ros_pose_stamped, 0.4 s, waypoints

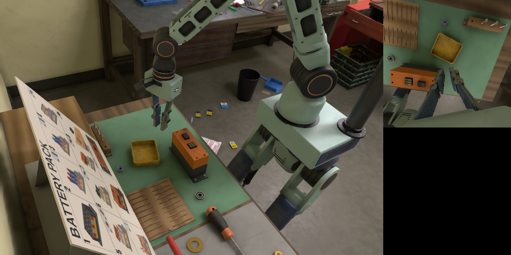R 423 -199 120, 1 -1 -100, 43 -90 1, 17. Base. Camera 790 469 795, -44 -60 -67, -85 51 11
pose: {position: {x: 0.4232, y: -0.1988, z: 0.1199}, orientation: {x: 0.975, y: 0.221, z: 0.002, w: 0.004}}
gripper: {position: 0.0171}
base: {forward: 0.0000, left: 0.0000, turn_left: 0.000}

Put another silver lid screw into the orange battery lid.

pose: {position: {x: 0.4922, y: -0.2367, z: 0.1077}, orientation: {x: 0.817, y: 0.576, z: 0.002, w: 0.007}}
base: {forward: -0.0002, left: 0.0001, turn_left: 0.000}
